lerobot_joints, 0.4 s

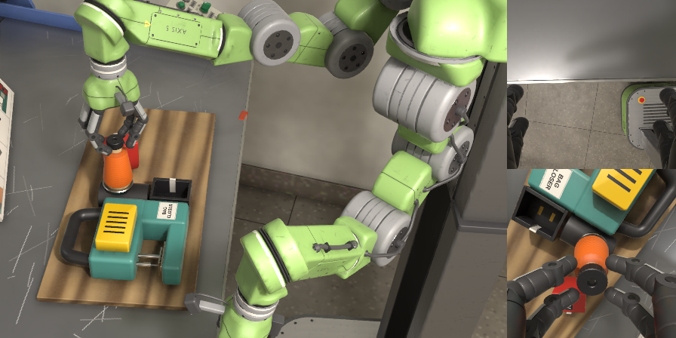R joints -27 33 65 15 120 148 114, 572 50 175, 0 0 -100, 84 54 0, 26, tips 19 -21 146, 18 21 146, -18 21 147, -18 -21 147. L joints 50 -31 75 81 117 162 147, 340 449 87, 20 0 -98, -8 -100 -1, 126, tips 18 74 147, 18 -74 147, -18 -74 147, -18 74 147. Torso joints 740. Base. Camera 339 1061 1008, -2 -75 -66, -100 -3 6
{"right_j1.pos": -26.7, "right_j2.pos": 32.8, "right_j3.pos": 65.0, "right_j4.pos": 15.0, "right_j5.pos": 119.7, "right_j6.pos": 148.2, "right_j7.pos": 113.8, "right_grip.pos": 21, "right_thumb_x.pos": 18.9, "right_thumb_y.pos": -20.7, "right_thumb_z.pos": 146.2, "right_index_x.pos": 18.4, "right_index_y.pos": 21.4, "right_index_z.pos": 146.3, "right_middle_x.pos": -18.4, "right_middle_y.pos": 20.7, "right_middle_z.pos": 146.6, "right_ring_x.pos": -18.4, "right_ring_y.pos": -20.7, "right_ring_z.pos": 146.7, "left_j1.pos": 50.4, "left_j2.pos": -31.2, "left_j3.pos": 75.2, "left_j4.pos": 81.4, "left_j5.pos": 117.4, "left_j6.pos": 162.4, "left_j7.pos": 147.5, "left_grip.pos": 100, "left_thumb_x.pos": 18.4, "left_thumb_y.pos": 74.0, "left_thumb_z.pos": 146.6, "left_index_x.pos": 18.4, "left_index_y.pos": -74.1, "left_index_z.pos": 146.5, "left_middle_x.pos": -18.4, "left_middle_y.pos": -74.1, "left_middle_z.pos": 146.5, "left_ring_x.pos": -18.4, "left_ring_y.pos": 74.1, "left_ring_z.pos": 146.5, "t1.pos": 740.1, "forward.pos": 0.0, "left.pos": 0.0, "turn_left.pos": 0.0}

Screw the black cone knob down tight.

{"right_j1.pos": -26.7, "right_j2.pos": 33.6, "right_j3.pos": 67.0, "right_j4.pos": 10.9, "right_j5.pos": 121.7, "right_j6.pos": 145.4, "right_j7.pos": 60.2, "right_grip.pos": 21, "right_thumb_x.pos": 18.9, "right_thumb_y.pos": -20.8, "right_thumb_z.pos": 146.1, "right_index_x.pos": 18.4, "right_index_y.pos": 22.4, "right_index_z.pos": 146.5, "right_middle_x.pos": -18.4, "right_middle_y.pos": 20.6, "right_middle_z.pos": 146.6, "right_ring_x.pos": -18.4, "right_ring_y.pos": -21.1, "right_ring_z.pos": 147.0, "left_j1.pos": 50.4, "left_j2.pos": -31.6, "left_j3.pos": 76.4, "left_j4.pos": 80.8, "left_j5.pos": 116.9, "left_j6.pos": 162.9, "left_j7.pos": 147.1, "left_grip.pos": 100, "left_thumb_x.pos": 18.4, "left_thumb_y.pos": 74.0, "left_thumb_z.pos": 146.6, "left_index_x.pos": 18.4, "left_index_y.pos": -74.1, "left_index_z.pos": 146.5, "left_middle_x.pos": -18.4, "left_middle_y.pos": -74.1, "left_middle_z.pos": 146.5, "left_ring_x.pos": -18.4, "left_ring_y.pos": 74.1, "left_ring_z.pos": 146.5, "t1.pos": 737.2, "forward.pos": 0.1, "left.pos": 0.1, "turn_left.pos": 0.0}
